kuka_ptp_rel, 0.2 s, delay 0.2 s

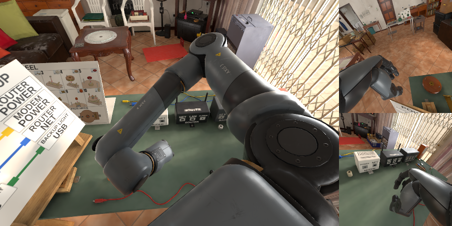R joints 80 46 -93 132 -112 111 16, 323 -129 116, 28 5 -96, 6 -100 -3, 7, tips 18 30 107, 25 63 109, 6 44 75, -13 41 66. L joints 116 108 -79 103 -99 111 -84, 460 402 498, 26 -13 -96, -18 -98 9, 30, tips 17 -23 123, 26 -70 124, 6 -70 124, -15 -70 121. Torso joints 664. Base. Head -35 50. Camera 114 -44 614, 53 -37 -77, -57 -82 0

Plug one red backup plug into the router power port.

R: PTP_REL {A1 7.51, A2 -9.71, A3 -2.84, A4 -5.89, A5 4.33, A6 -5.58, A7 -0.89}
R: GRIP(6.5)
L: PTP_REL {A1 -0.20, A2 0.28, A3 -0.14, A4 0.52, A5 0.07, A6 -0.30, A7 0.31}
L: GRIP(30.6)
SET_torso({t1 3.1})
